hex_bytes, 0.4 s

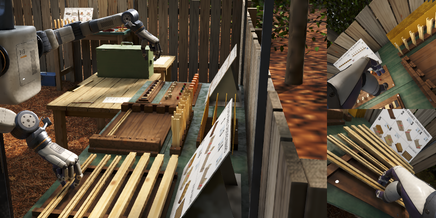R -289 585 1090, 7 100 -1, 98 -7 -18, 14, tips 15 31 124, 23 60 125, 6 60 125, -10 40 63, -21 39 57. L -63 360 1959, 0 100 0, -99 0 17, 29, tips 15 -25 124, 24 -69 125, 6 -69 125, -10 -40 66, -21 -39 60. Base. Camera 603, 0 30 95, 100 0 0

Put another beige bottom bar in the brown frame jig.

8B88236E9800800800FFF8008008008008008008008008008017FF7DE7F98027E4800800800800800800B2F800800800800800800800800800800800800800800800800800800
